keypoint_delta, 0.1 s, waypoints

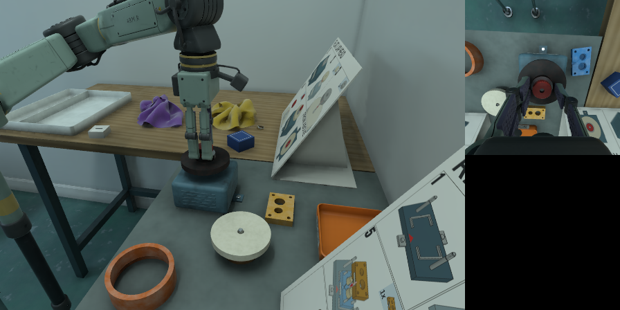R -60 257 496, 0 100 0, 18 0 98, 46. Base. Camera 1185, -1 50 87, 100 1 0

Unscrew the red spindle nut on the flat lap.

R500500499504499523496499479 B500500500
